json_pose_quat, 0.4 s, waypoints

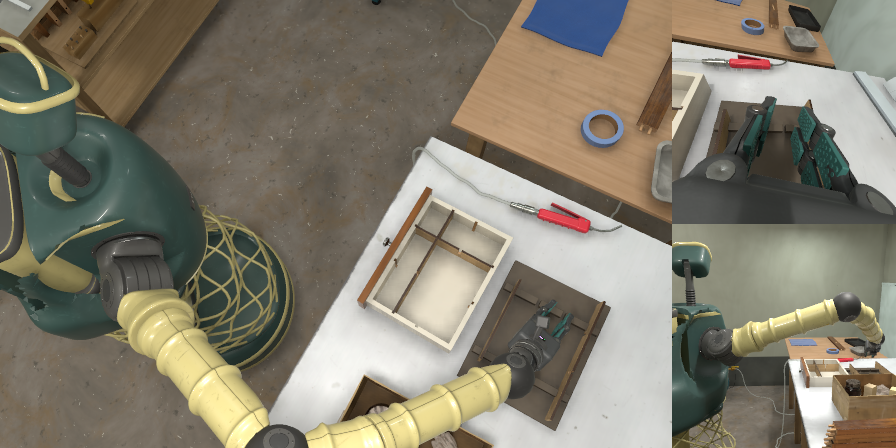R 906 -549 952, 71 38 -59, 47 -89 0, 32. Base. Camera 508 -656 2260, 1 35 -94, 95 -31 -11
{"arm": {"position": [0.906, -0.549, 0.952], "rotation": [0.110, -0.866, -0.213, -0.440], "gripper": 0.032}, "base": [0.000, 0.000, 0.000]}

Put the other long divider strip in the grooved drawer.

{"arm": {"position": [0.942, -0.643, 0.935], "rotation": [0.170, -0.829, -0.313, -0.431]}, "base": [0.000, 0.000, -0.002]}
